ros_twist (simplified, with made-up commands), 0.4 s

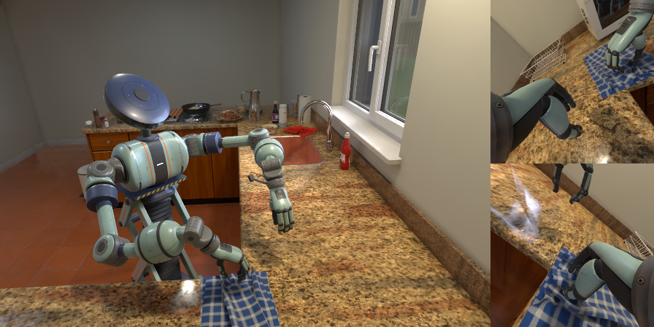R 663 -103 48, 1 0 -100, 67 75 1, 30, tips 15 24 124, 21 69 125, 4 69 125, -12 70 122. L 681 119 126, 3 -2 -100, -86 50 -3, 39, tips 15 -20 124, 21 -74 125, 4 -74 125, -12 -75 122. Camera 1242 -621 771, -64 66 -39, 73 68 -3

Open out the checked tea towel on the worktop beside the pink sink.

right_twist: {linear: {x: 0.017, y: 0.011, z: -0.023}, angular: {x: 0.00, y: -0.01, z: 0.46}}
right_gripper: {position: 0.030}
right_thumb: {thumb_x: 0.000, thumb_y: 0.000, thumb_z: 0.000}
right_index: {index_x: 0.000, index_y: 0.000, index_z: 0.000}
right_middle: {middle_x: 0.000, middle_y: 0.000, middle_z: 0.000}
right_ring: {ring_x: 0.000, ring_y: 0.000, ring_z: 0.000}
left_twist: {linear: {x: 0.000, y: 0.000, z: 0.000}, angular: {x: 0.00, y: 0.00, z: 0.00}}
left_gripper: {position: 0.040}
left_thumb: {thumb_x: 0.000, thumb_y: 0.000, thumb_z: 0.000}
left_index: {index_x: 0.000, index_y: 0.000, index_z: 0.000}
left_middle: {middle_x: 0.000, middle_y: 0.000, middle_z: 0.000}
left_ring: {ring_x: 0.000, ring_y: 0.000, ring_z: 0.000}
